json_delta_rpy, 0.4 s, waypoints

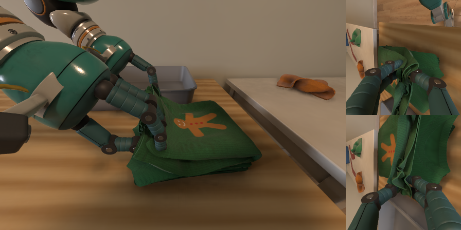R 453 -129 108, -38 -58 -72, 17 72 -67, 0, tips 0 -11 147, 12 6 147, -12 6 147. L 311 -76 106, -24 -64 -73, 24 69 -68, 3, tips 0 11 146, 12 -8 148, -12 -10 147. Base. Head -29 34. Camera 185 -42 236, 73 -39 -56, -48 -88 0

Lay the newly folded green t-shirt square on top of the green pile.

{"right": {"position": {"x": 4.8, "y": 12.8, "z": -25.2}, "rotation": {"roll": -2.6, "pitch": 1.1, "yaw": 0.4}, "thumb": {"thumb_x": 0.0, "thumb_y": 14.8, "thumb_z": -6.7}, "index": {"index_x": 0.0, "index_y": -9.5, "index_z": -4.0}, "middle": {"middle_x": 0.0, "middle_y": -10.1, "middle_z": -4.2}}, "left": {"position": {"x": 4.7, "y": 14.0, "z": -24.6}, "rotation": {"roll": -2.7, "pitch": 0.8, "yaw": -0.1}, "grip": 0.00, "thumb": {"thumb_x": 0.0, "thumb_y": -13.2, "thumb_z": -5.7}, "index": {"index_x": 0.0, "index_y": 11.5, "index_z": -5.7}, "middle": {"middle_x": 0.0, "middle_y": 10.9, "middle_z": -4.6}}, "base": {"forward": -0.1, "left": 0.2, "turn_left": 0.0}, "head": {"pan": 0.0, "tilt": -0.1}}
